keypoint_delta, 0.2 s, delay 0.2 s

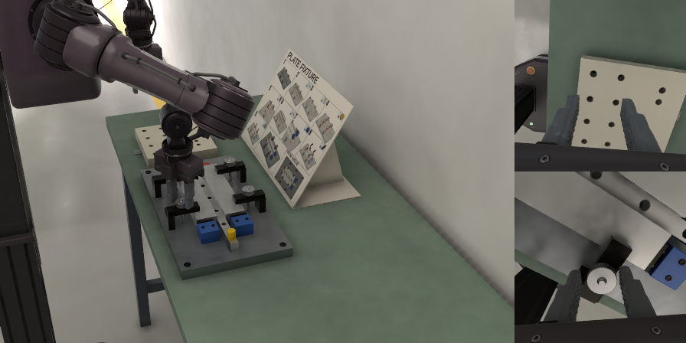R -177 871 1358, 0 100 0, 82 0 -57, 38. L -327 797 1845, 0 100 0, 92 0 38, 42. Base. Camera 963, 0 50 86, 100 0 0

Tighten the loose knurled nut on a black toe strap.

R500500500529501472472501525 L500500500500500500500500500 B500500500
